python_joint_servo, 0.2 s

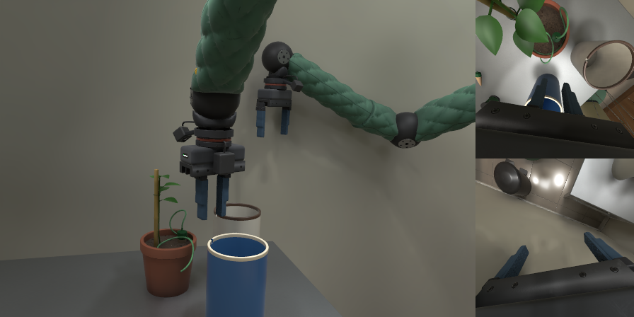R joints 59 9 -52 88 54 -116 60, 813 84 1135, 0 0 -100, 0 100 0, 110. L joints -53 116 24 112 94 -55 -156, 651 506 1029, -1 0 -100, -23 -97 0, 30. Torso joints 858. Camera 198 991 1248, 62 -76 -18, -77 -64 5
right.servo_j([1.031, 0.161, -0.913, 1.537, 0.942, -2.023, 1.039])
right.gripper.move(0.110)
left.servo_j([-0.931, 2.028, 0.419, 1.948, 1.634, -0.955, -2.720])
left.gripper.move(0.030)
torso.move(0.858)

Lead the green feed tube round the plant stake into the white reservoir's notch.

right.servo_j([1.031, 0.162, -0.912, 1.538, 0.942, -2.024, 1.040])
left.servo_j([-0.958, 2.044, 0.430, 1.935, 1.637, -0.940, -2.813])
